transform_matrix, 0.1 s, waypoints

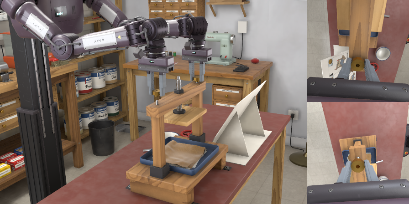R 664 -168 1120, 0 0 -100, -100 4 0, 31. L 667 146 1094, 0 0 -100, -100 4 0, 31. Base. Camera 1296 -1240 1476, -49 82 -30, 86 51 -4
right matrix: -0.038 -0.999 -0.002 0.664 -0.999 0.038 0.000 -0.168 0.000 0.002 -1.000 1.120; gripper: 0.031
left matrix: -0.037 -0.999 0.001 0.667 -0.999 0.037 0.003 0.146 -0.003 -0.001 -1.000 1.094; gripper: 0.031
base: 0.000 0.000 0.000

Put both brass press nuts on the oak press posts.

right matrix: -0.038 -0.999 0.000 0.664 -0.999 0.038 0.000 -0.167 0.000 0.000 -1.000 1.110; gripper: 0.000
left matrix: -0.041 -0.999 0.004 0.667 -0.999 0.041 0.000 0.147 0.000 -0.004 -1.000 1.093; gripper: 0.000
base: 0.000 -0.001 0.000
